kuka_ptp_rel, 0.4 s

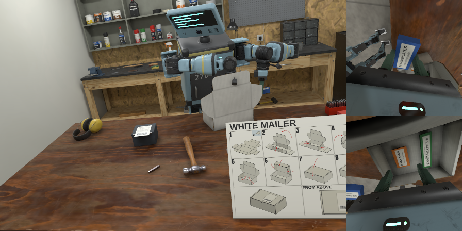R joints 120 5 -97 76 -79 87 -117, 508 29 119, -1 0 -100, 12 -99 0, 68. L joints 110 47 -80 106 -84 96 -54, 470 211 137, -3 -9 -100, 91 -41 1, 45. Torso joints 453. Base. Camera 1860 -388 633, -93 5 -37, 12 98 -15

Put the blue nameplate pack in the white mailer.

R: PTP_REL {A1 2.34, A2 16.42, A3 -1.10, A4 13.73, A5 0.75, A6 -0.06, A7 0.71}
L: PTP_REL {A1 0.93, A2 -16.24, A3 -2.41, A4 -6.16, A5 -2.69, A6 1.01, A7 -23.95}
L: GRIP(35.7)
SET_torso({t1 1.6})
